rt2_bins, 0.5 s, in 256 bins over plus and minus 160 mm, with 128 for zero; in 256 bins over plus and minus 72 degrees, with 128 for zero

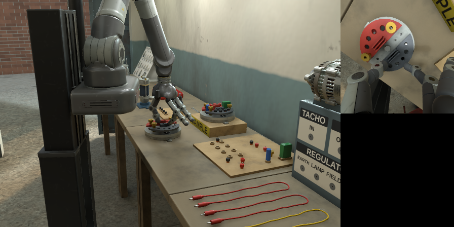R 264 316 892, 0 1 -100, 86 -51 0, 43, tips 0 -38 178, 30 123 158, 0 28 178, -30 124 157. Base. Camera 255 -1108 1353, 2 96 -29, 100 -3 -1

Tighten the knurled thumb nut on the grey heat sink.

0 132 134 130 130 127 127 199 128 132 127 128 128 128 128 128 128 128 128 128 128 128 128
